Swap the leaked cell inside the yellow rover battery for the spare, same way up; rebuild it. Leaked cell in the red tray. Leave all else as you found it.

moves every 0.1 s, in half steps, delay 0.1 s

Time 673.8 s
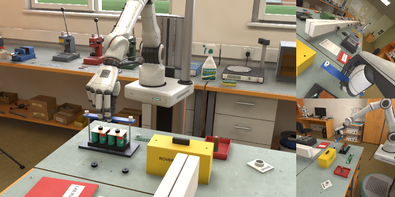C519 R463625557499600499470499405023t522543676i534588677m509587678r485561579l469560572e498511679

R490500568
R490500559503498499500
R495506544
R497510528
R497514517
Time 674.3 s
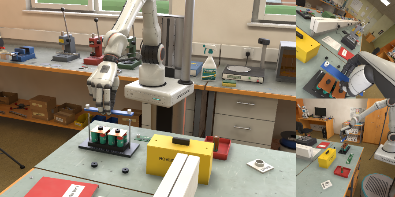C519 R461626572500600499471499404023t522543676i534588677m509587678r485561579l469560572e499508688

R498512508
R500510504
R499506502t502517496i499493498m499491496
R499502502
hold
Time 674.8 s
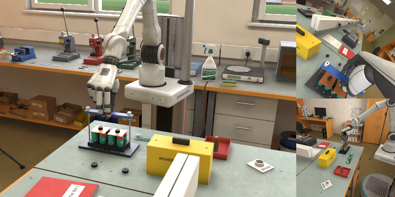C519 R461630573500600500471500404023t522543676i534588677m509587678r485561579l469560572e499509687

hold
R501498503
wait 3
R501498503499500502500
hold
hold
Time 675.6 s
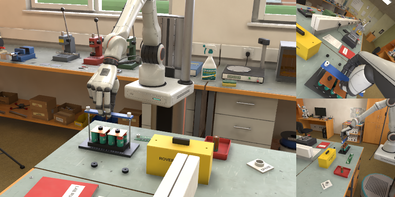C519 R461630573499600500471500404023t522543676i534588677m509587677r485561579l469560572e499508687

R500498504500498500500
hold
hold
hold
R501500503
R501502503
